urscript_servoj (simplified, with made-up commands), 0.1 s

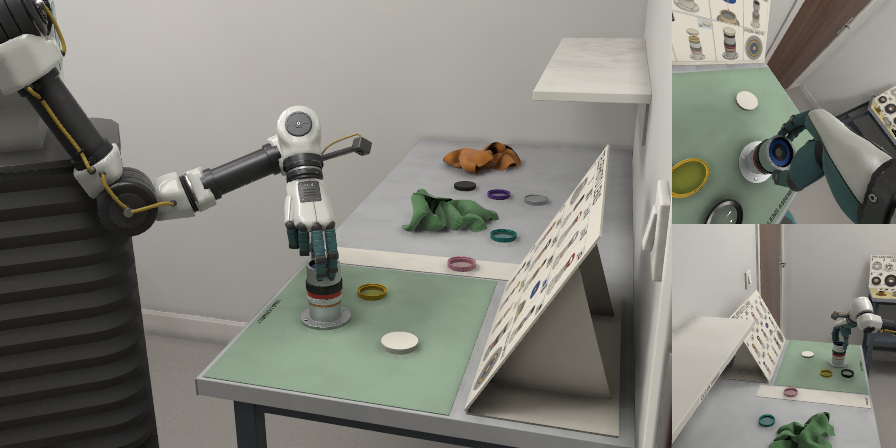R joints 20 -2 87 -41 -108 85, 442 -324 96, 0 -1 -100, -12 -99 1, 47, tips 9 15 124, 25 77 125, 7 76 126, -10 43 56, -22 42 51. Torso joints 404. Base. Camera 159 -1483 604, 24 91 -34, 96 -27 -3
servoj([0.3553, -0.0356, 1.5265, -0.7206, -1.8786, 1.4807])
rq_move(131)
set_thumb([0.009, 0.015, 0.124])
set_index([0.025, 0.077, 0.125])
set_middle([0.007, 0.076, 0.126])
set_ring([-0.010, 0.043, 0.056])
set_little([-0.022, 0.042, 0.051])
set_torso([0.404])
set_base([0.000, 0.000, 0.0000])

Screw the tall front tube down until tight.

servoj([0.3674, -0.0372, 1.5122, -0.7206, -1.8858, 1.4919])
rq_move(167)
set_thumb([0.010, 0.019, 0.124])
set_index([0.024, 0.075, 0.125])
set_middle([0.006, 0.075, 0.125])
set_little([-0.021, 0.042, 0.051])
set_base([0.000, 0.000, 0.0001])
